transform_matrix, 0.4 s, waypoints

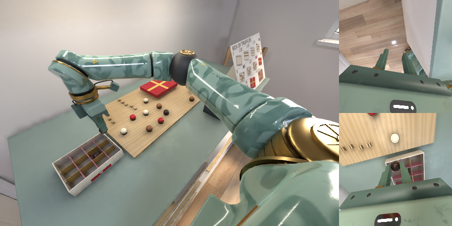R 582 -125 894, 0 0 -100, -100 -3 0, 25. L 550 311 888, 0 -1 -100, -45 -89 0, 38. Base. Head -46 42. Camera 188 -61 1240, 51 -54 -67, -72 -69 0
right matrix: 0.031 -1.000 -0.001 0.582 -1.000 -0.031 -0.005 -0.125 0.005 0.001 -1.000 0.894; gripper: 0.025
left matrix: 0.895 -0.446 0.000 0.550 -0.446 -0.895 -0.005 0.311 0.002 0.005 -1.000 0.888; gripper: 0.038
base: 0.000 0.000 0.000
head: -0.810 0.727

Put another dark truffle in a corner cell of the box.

right matrix: 0.062 -0.998 0.005 0.584 -0.998 -0.062 0.004 -0.017 -0.003 -0.005 -1.000 0.890; gripper: 0.022
left matrix: 0.895 -0.446 0.000 0.550 -0.446 -0.895 -0.006 0.311 0.002 0.005 -1.000 0.888
head: -0.808 0.727
